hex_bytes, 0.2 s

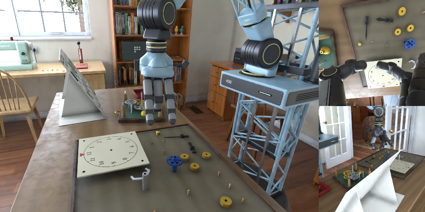R -9 252 609, -1 100 -1, 15 -1 -99, 23, tips 0 -24 158, 30 122 159, 0 22 161, -30 123 159. Base. Camera 396, 1 38 93, 100 -2 0

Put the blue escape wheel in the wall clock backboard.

83494B8037FF7FC367D9E800800800800800800800800800800800800800800800
